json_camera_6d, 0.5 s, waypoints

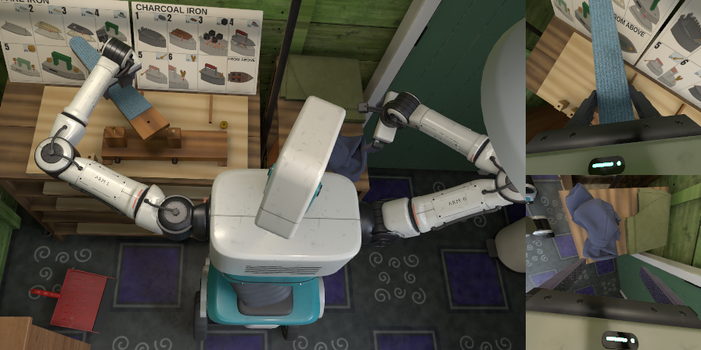R 327 -140 1373, -4 8 100, 32 -94 9, 128. L -440 -263 1411, -29 16 94, 75 -58 33, 72. Base. Camera 1425, 11 -41 -91
{"right": {"position": [0.327, -0.140, 1.373], "rotation": [-0.948, -0.319, -0.016, 0.316, -0.945, 0.089], "gripper": 0.128}, "left": {"position": [-0.440, -0.263, 1.411], "rotation": [-0.597, -0.801, -0.046, 0.747, -0.576, 0.332], "gripper": 0.072}, "base": [0.000, 0.000, 0.000]}

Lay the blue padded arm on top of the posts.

{"right": {"position": [0.327, -0.140, 1.373], "rotation": [-0.948, -0.318, -0.016, 0.316, -0.945, 0.088], "gripper": 0.128}, "left": {"position": [-0.408, -0.253, 1.377], "rotation": [-0.142, -0.986, 0.089, 0.981, -0.128, 0.148], "gripper": 0.062}, "base": [0.000, 0.000, 0.000]}
